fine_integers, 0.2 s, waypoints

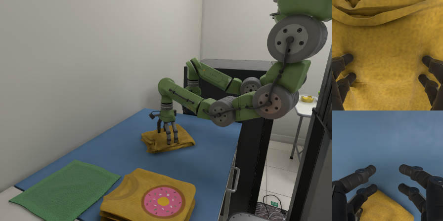R 500 -186 95, 0 0 -100, -100 0 0, 37, tips 19 -26 146, 18 27 147, -18 26 147, -18 -26 147. L 559 30 24, 1 0 -100, 75 -67 1, 112, tips 18 64 146, 18 -64 146, -18 -64 147, -18 64 146. Base. Camera 182 823 488, 40 -85 -35, -90 -43 -1
49987,-18554,9495,-22187,22168,-17,3673,1859,-2615,14637,1842,2658,14654,-1842,2610,14668,-1842,-2614,14656,55861,3024,2357,28611,12825,110,11166,1804,6398,14641,1842,-6367,14607,-1842,-6370,14661,-1842,6404,14640,0,0,0

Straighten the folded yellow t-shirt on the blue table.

49986,-18561,9498,-22189,22168,-22,3675,1859,-2606,14639,1842,2642,14656,-1842,2666,14673,-1842,-2670,14661,54689,3886,1971,27661,14962,91,11181,1904,6398,14641,1842,-6416,14588,-1842,-6321,14682,-1842,6304,14740,-3,5,0
